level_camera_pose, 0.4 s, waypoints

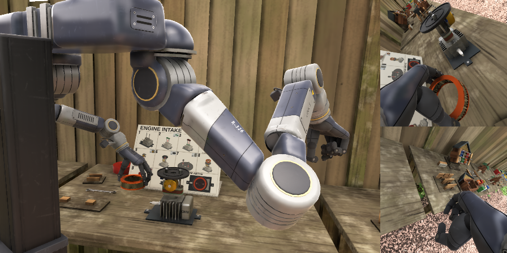R 340 222 736, 0 100 0, 86 0 51, 11, tips 17 29 107, 18 66 108, 6 44 74, -10 40 66, -21 39 59. L -214 450 1160, 0 100 0, -98 0 20, 96, tips 15 15 121, 21 -100 126, 4 -96 125, -13 -93 122, -28 -106 101. Base. Camera 533, 1 18 98, 100 -3 0
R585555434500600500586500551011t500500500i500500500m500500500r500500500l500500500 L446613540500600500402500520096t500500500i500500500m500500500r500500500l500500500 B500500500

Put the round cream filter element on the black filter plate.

Rt499500500 L452601536500600500402500522084t498497501i500503501m500510500
